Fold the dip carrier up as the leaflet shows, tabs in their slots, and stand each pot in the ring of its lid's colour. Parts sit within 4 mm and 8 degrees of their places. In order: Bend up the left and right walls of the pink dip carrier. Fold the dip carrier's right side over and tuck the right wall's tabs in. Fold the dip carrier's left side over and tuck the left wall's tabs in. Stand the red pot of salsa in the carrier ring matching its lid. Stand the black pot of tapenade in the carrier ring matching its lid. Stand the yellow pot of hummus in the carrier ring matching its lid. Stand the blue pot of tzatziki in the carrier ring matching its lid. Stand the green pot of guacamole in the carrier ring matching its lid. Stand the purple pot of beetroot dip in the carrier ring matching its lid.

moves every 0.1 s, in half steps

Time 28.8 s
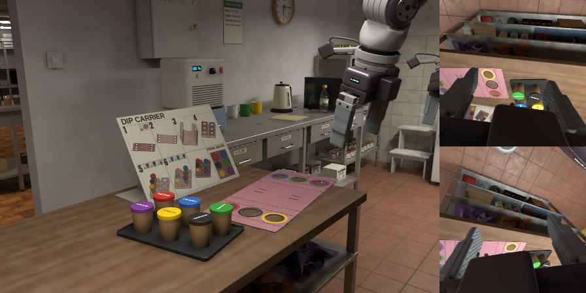C513 R636543495478596482492480402094e699445482 L561537426491596527423511437094e625445418

R503500501 L503498501
B504499504
B514495513
B528490526
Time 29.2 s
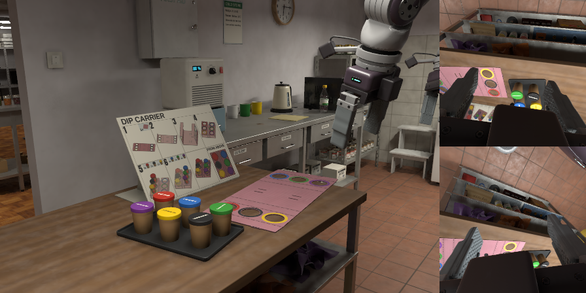C513 R634543496478596482495480402094e698445485 L561537426490596528425511435094e625445420

L497500511 B540487538
R494502515 B549485547
B555483552
B557482553
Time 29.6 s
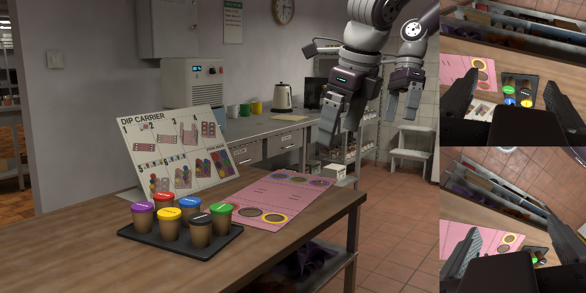C513 R616543512482596478509479403094e682445507 L554537431487596525435511425094e619445432

B554483551
B548485545
B538488536
B525492524
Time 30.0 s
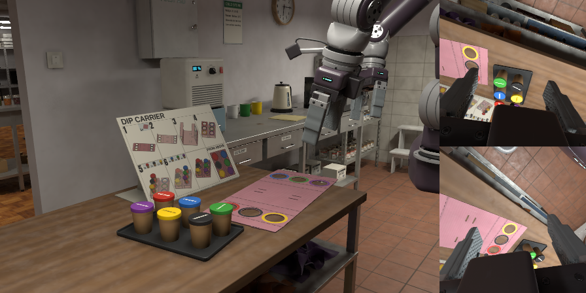C513 R599543522485596476521479404094e665445526 L547537435484596523445511417094e612445444

B511496511
hold
hold
hold
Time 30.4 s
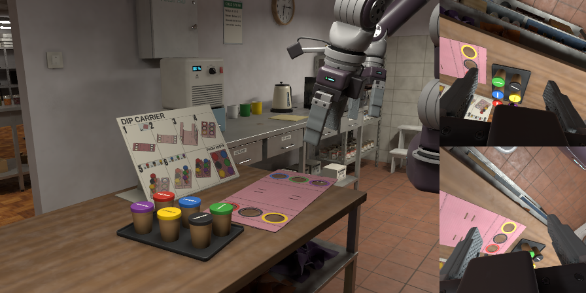C513 R599543521484596476522480405094e663445529 L548536433483596524445511417094e611445446

hold
hold
hold
hold
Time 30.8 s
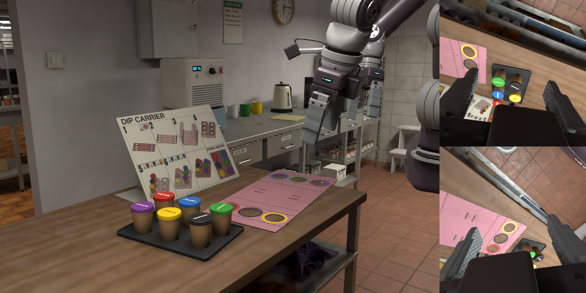C513 R598543522485596476522479405094e662445529 L547537434483596523445511417094e611445446

hold
R499502519504490503500 L490502519496520505500
R495504540507480505497 L475508541491540509494
R488508561510470506500 L464512559487556514500
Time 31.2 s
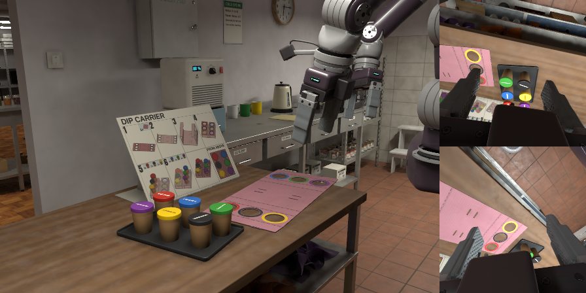C513 R598544527485596477532483407091e661446529 L544538439484596522430505429088e609445446

R485512579514458508492 L459514566486566517492
R485518593517450509500 L458516569486570517500
R485520596519448510492 L460520568485572515492
R485522596521446509500 L462522563485572518500
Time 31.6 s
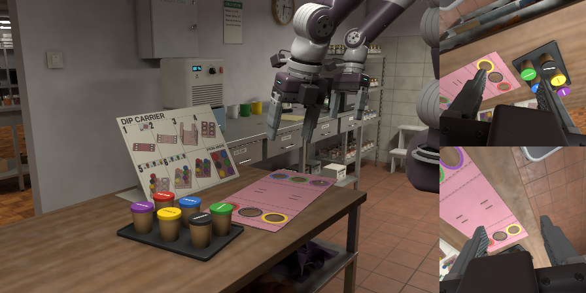C513 R593548546485597482565496424075e653447535 L534543454485597519404490474072e602447447

R485524596521444509491 L463524562486572517491
R485526593520444507500 L464526559487572514500
R486528590520444507491 L464528559487570514492
R487530587522442506500 L465532556485572515500
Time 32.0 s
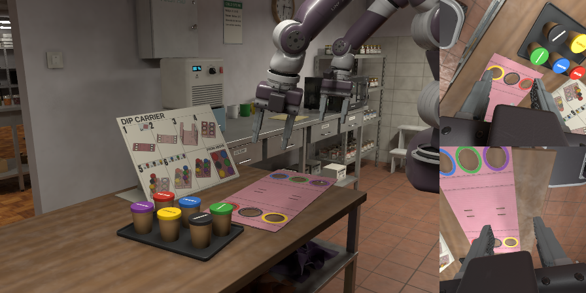C513 R589554566485598489590509458057e644451543 L526549466484597516406480528055e592450451

R488532582521442504491 L467534555485572515492
R489534579520442503500 L469536552486572512500
R488536578520444503492 L471538551486572512492
R489538575520444503500 L472540548486572512500
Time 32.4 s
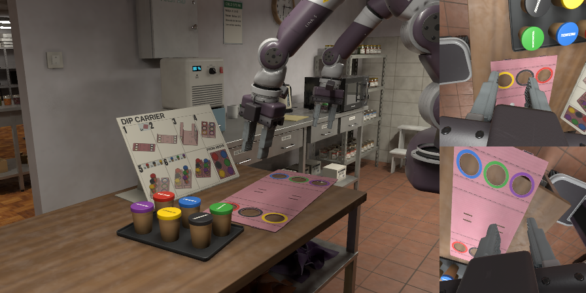C513 R586562583486599496599514500040e637457553 L519558477484598513436480574039e581455457

R490540572519442501491 L471544546486572512491
R491542569521442500500 L472546545485572511500
R489544566521442500491 L473548542485572511492
R489546563520442498500 L475550541487572510500
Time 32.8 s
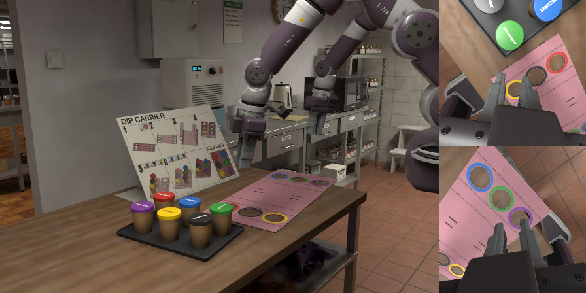C513 R583571598486599502589511544022e630465562 L512568487484598511485487598022e571462464

R490548560519442496491 L476554539487572510492
R492550555519444496500 L477556536484572509500
R492552551519446496494 L480558534484572509494
R494544542516454496500 L483554530488566507500
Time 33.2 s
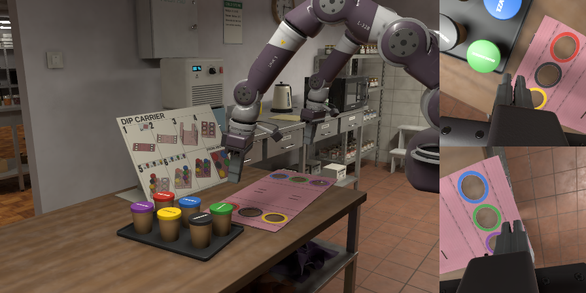C513 R581583609487599508564502577004e625475570 L507581495485599508537498593007e563472471

R496532530514466497495 L486544524490554506493
R499516514508482498500 L491524512494532506500
hold
L503498498
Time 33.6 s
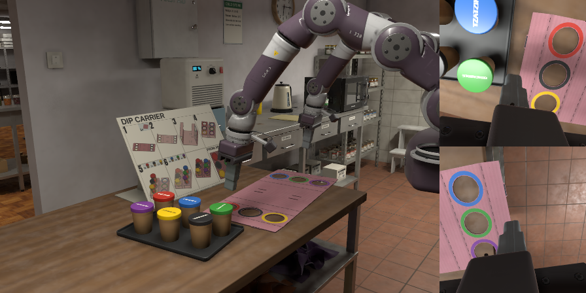C513 R580586612487599511555498584000e623479572 L505586497484598507555503584000e560478474

R502498499501500502500 L503498498
hold
hold
L500500500
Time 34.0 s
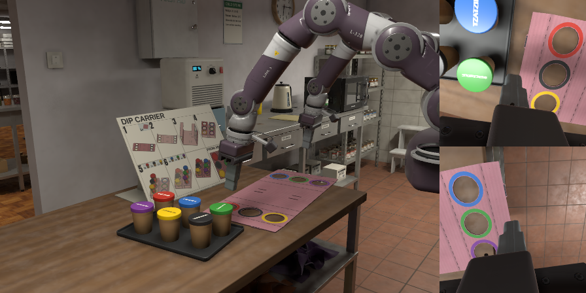C513 R580586612487598511555498584000e623479572 L506586497484598507554503584000e560478474

R501508497e497510502 L502508499e497512502
R501524497e497526502 L502524499e495526503
R502540499e495540503 L502540499e492540502
R502540499e497540502 L502540499e494542501
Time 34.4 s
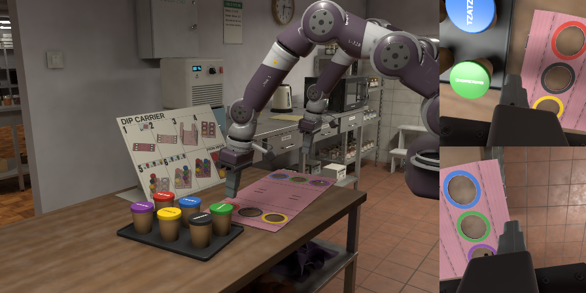C513 R580593612487598511555498584000e623483573 L506592497484598507554503584000e559482474

R502534499e498536501 L502534499e497538502
R502528499e498532501 L503528498e498534501
R503526498e498532501 L503526498e498532501
R503518498e501526497 L502518499e502528499
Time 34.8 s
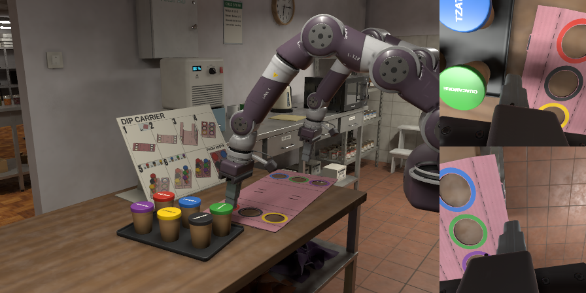C513 R580599612487598511555498584000e623490573 L506599497484598507554503584000e559489474

Re503514496 Le502516499
hold
hold
hold
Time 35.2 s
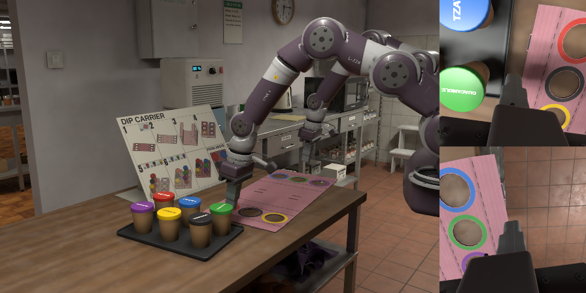C513 R580599612486598511555498584000e623492572 L506599497484598507554503584000e559491474

R502504499499500498500 L502502499499500498500
R508520498495500491500 L504518500495500491500
R511538496491500484500 L509538500489500484500
R511548496488500482500 L509546500488500482500
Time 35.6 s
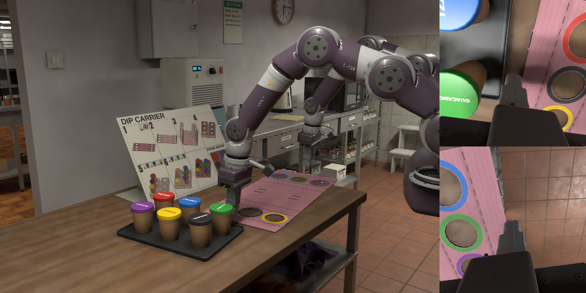C513 R582605612495600507554497584000e621496574 L507605497492600502555503584000e557495476

R511548496489500484500 L507544501489500484500
R510536497 L507534501
R505522497 L504522500
R503508498500500500500 L503508498
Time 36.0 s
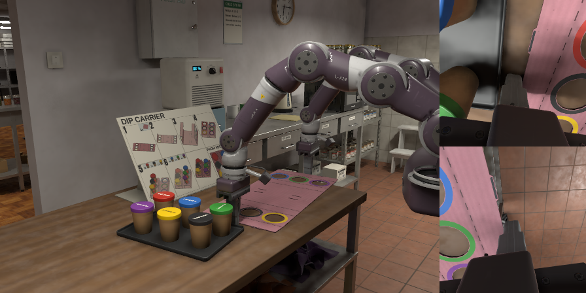C513 R583612611500600503554497584000e618503577 L507612498498600498555503584000e553503479

L502500499500500500500
hold
hold
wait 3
R501496497
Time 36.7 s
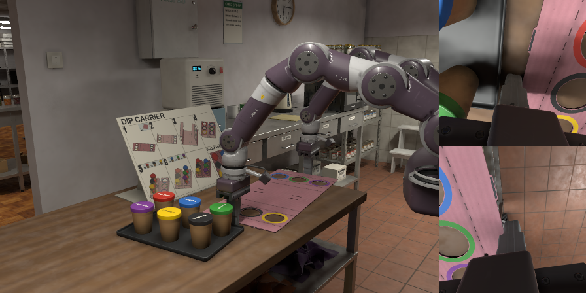C513 R583612611501600503554497584000e618504577 L508612498498600498555503584000e553503479

hold
hold
hold
R504500500 L505500504
L510500510
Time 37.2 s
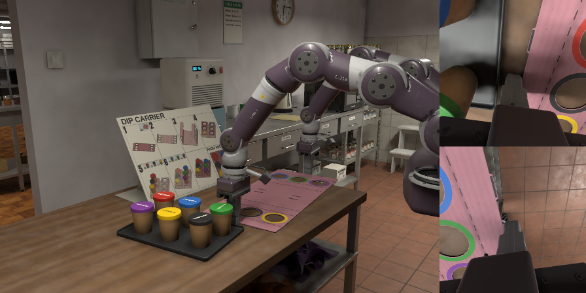C513 R583612611501600503554497584000e618504577 L508612498498600498555503584000e553503479

L515500515
R503498501 L513500516
L510500510
R500498496500500500500
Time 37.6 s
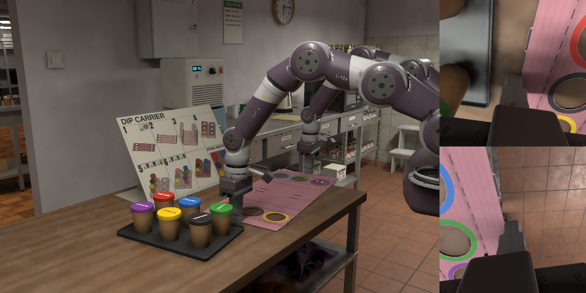C513 R584612612501600503554497584000e618504577 L509612500497600497555504584000e554503480

R499492494505500497500 L506494503497500502500
R498486492511500491500 L506488503490500508500
R498478492520500487500 L507478505482500512500
R496472489527500483500 L508472507473500517500
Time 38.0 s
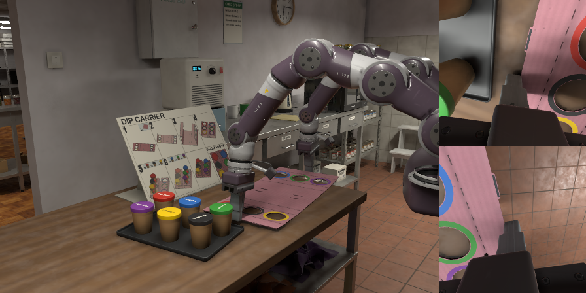C513 R584609612509598516553481582000e616501573 L509609500490598485554518582000e557501483

R494466485528498480500 L510466510471500521500
R491462484528500480500 L510462513472500520500
R491466484523500485500 L510466513477500515500
R490474487517500490500 L509476511485500511500
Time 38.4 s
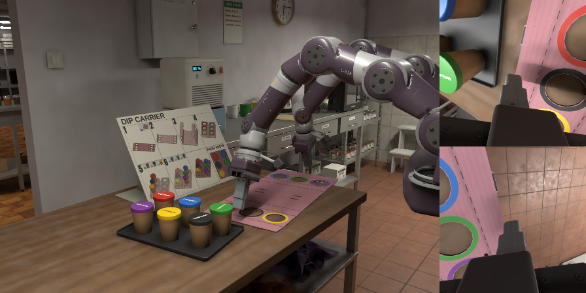C513 R582602609521591535549459577000e612499564 L511602503478591466550541577000e563500491

R493490488503500498500 L508490510498500501500
R498502492490500506500 L505502504510500494500
R509512509478500514500 L495512487522500486500
R519514526471500521500 L484516472529500479500
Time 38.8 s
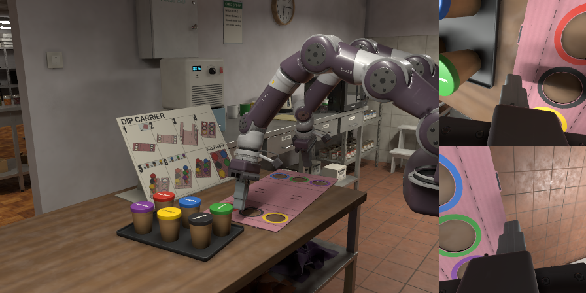C513 R583604610516595526552470580000e613498565 L511603502484596475552530580000e563499490

R520510528467500523500 L483512470533500477500
R515506519468500525500 L488506479534500479500
R502500499472498527500 L503500501535500485500
R489496481475500530522 L515498519537500488522
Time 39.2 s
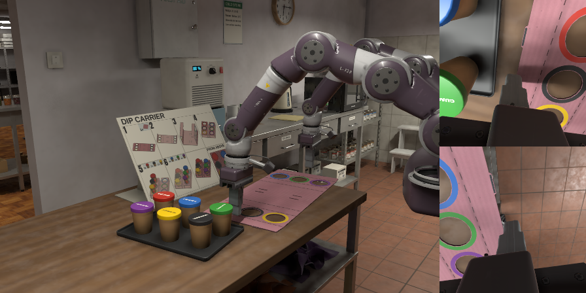C513 R584605612498600503554499584001e620498575 L509605500496600501554501584003e557497479

R483496470478500531500 L522496527537500488500
R483496470479500528529 L522496527535500489526
R488496482485500518500 L513496516522500495500
L506498506
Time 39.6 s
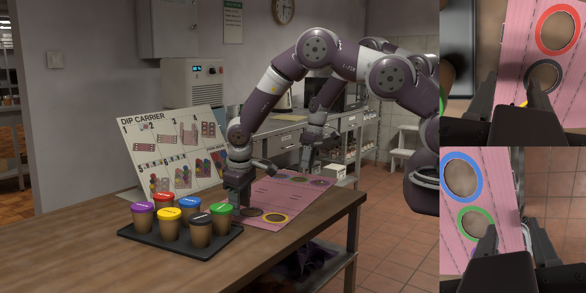C513 R581604607482598491553518583045e624497577 L512604505501598520554482582045e556496475

hold
hold
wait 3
L503498498
L503496498
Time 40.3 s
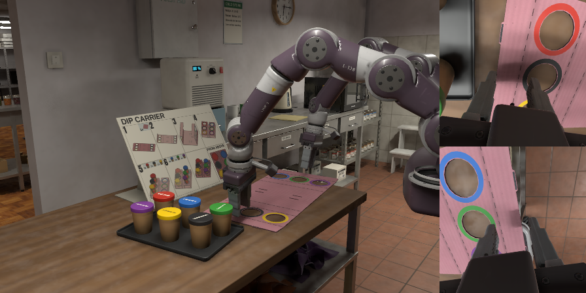C513 R581604607482598490553518583045e624497578 L513604505501598520554482582045e556496475

hold
hold
hold
R503508496491502512500 L503514496490500499500
R502518495481502524500 L503528494479500500500
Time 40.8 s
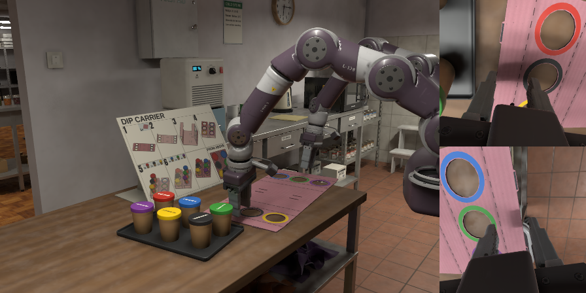C513 R581605607479597488553522582045e625498579 L513605504502598518554484583045e556497476

R500520496477502529500 L503528498478502501500
R500518496477504529500 L503522501480502502500
R499512494480504525500 L502516499
R497508490482502521500 L502510499
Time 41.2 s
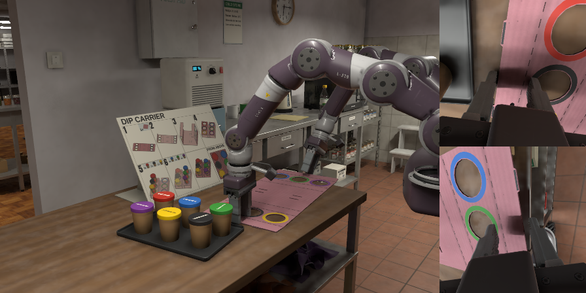C513 R580609606461588473548545575045e629504586 L513611504502600505554495584045e555502480

R491500484489502513500 L503504501
R490496483 L504502503
R492492486 L504502503
R496488489
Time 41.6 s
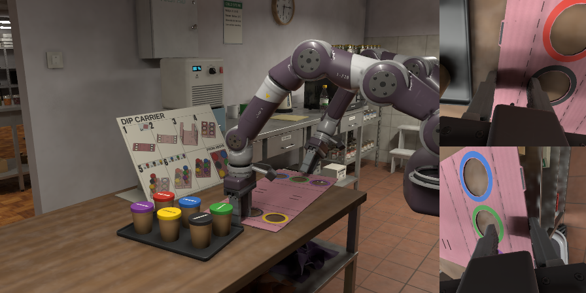C513 R579609604456584470547551572046e630505586 L513611505502600504554495584045e555502481

R497486490 L503502501500500500500
R496486489
hold
R497496490498498501460 L505502502
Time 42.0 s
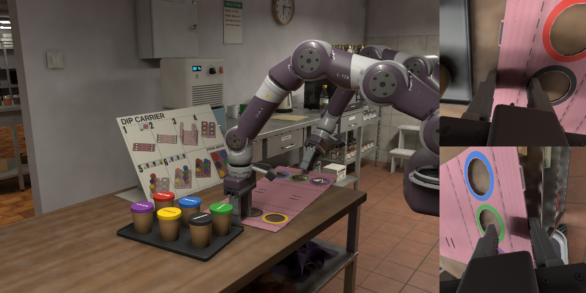C513 R579606603456584470547550572046e630503585 L513611505502600504554496584046e555502481

R497498495498498501460
R498498497498500501460
hold
L502500499502500499500
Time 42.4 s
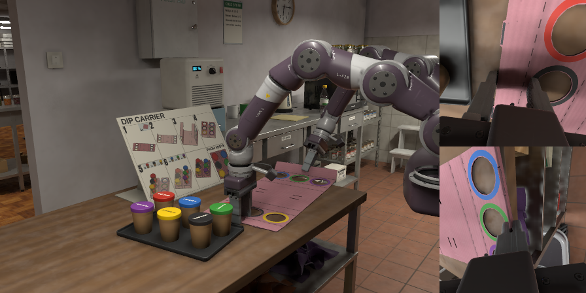C513 R578606603456584469547551572002e630503585 L513611505502600504554496584044e555502481

R501496497 L500494496512500493500
R502494499 L499488494522500490500
R506486503502500503500 L500486496527498492500
R511478508506500506500 L505488502527498494500
